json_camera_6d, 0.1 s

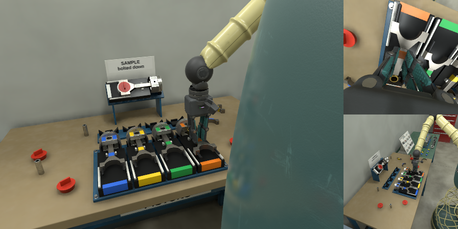R 91 73 781, 3 91 42, -95 15 -27, 19. Base. Camera 473, -4 -91 -41
{"arm": {"position": [0.091, 0.073, 0.781], "rotation": [0.304, 0.388, -0.870, -0.952, 0.153, -0.265], "gripper": 0.019}, "base": [0.000, 0.000, 0.000]}

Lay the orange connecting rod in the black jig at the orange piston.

{"arm": {"position": [0.091, 0.082, 0.786], "rotation": [0.296, 0.389, -0.872, -0.955, 0.149, -0.258], "gripper": 0.010}, "base": [0.000, 0.000, 0.000]}
